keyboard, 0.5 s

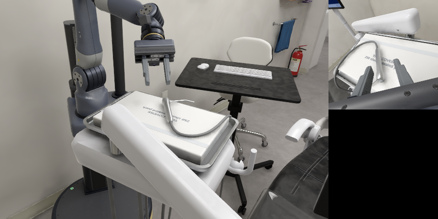R -10 277 667, 12 56 -82, -99 2 -13, 44. Camera 1528, 1 48 88, 100 -3 0

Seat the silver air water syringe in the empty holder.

> d14 f1 w3 i2 e1 j1
